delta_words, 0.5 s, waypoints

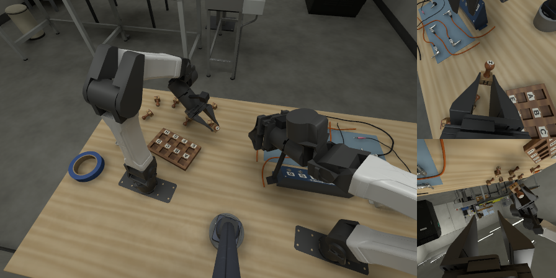R 152 475 337, -35 42 84, -94 -12 -33, 45. L 18 511 400, 61 70 -37, -72 31 -61, 24. Camera 1453, 0 83 56, 100 0 0

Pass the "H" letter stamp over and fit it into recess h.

R left 66 up 1 near 22 tipaway 10 ccw 6 tipleft 10 close 4 L right 21 up 6 near 17 tipnear 9 ccw 3 tipright 4 close 2
